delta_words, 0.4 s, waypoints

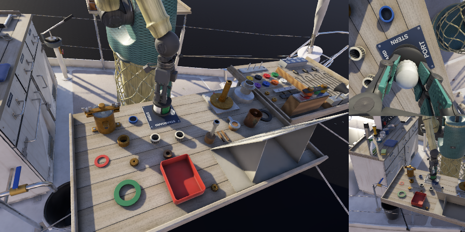R 9 506 621, 0 100 0, 31 0 95, 39. Base. Camera 629, 9 71 70, 99 -12 0

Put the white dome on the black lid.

R down 3 away 1 tipaway 0 open 15 B500500500
